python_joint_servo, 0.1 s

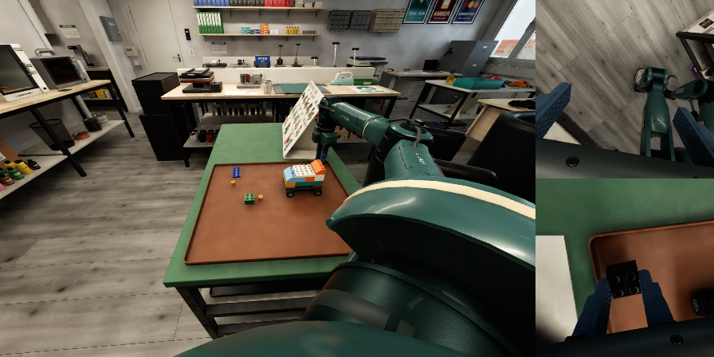R joints 75 75 -70 51 -97 92 -81, 409 -670 914, -1 -1 -100, -83 56 0, 30. L joints 133 90 -109 137 108 -106 50, 272 331 1023, 1 0 -100, 1 -100 0, 110. Torso joints 357. Base. Head -44 37. Camera 92 -60 1299, 57 -55 -60, -69 -72 0
right.servo_j([1.316, 1.311, -1.229, 0.892, -1.697, 1.606, -1.411])
right.gripper.move(0.030)
left.servo_j([2.323, 1.563, -1.900, 2.387, 1.887, -1.842, 0.876])
left.gripper.move(0.110)
torso.move(0.357)
base.move(0.000, 0.000, 0.000)
head.move(-0.766, 0.649)

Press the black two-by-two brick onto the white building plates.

right.servo_j([1.350, 1.409, -1.197, 1.061, -1.687, 1.690, -1.313])
right.gripper.move(0.000)
left.servo_j([2.322, 1.563, -1.901, 2.386, 1.886, -1.842, 0.875])
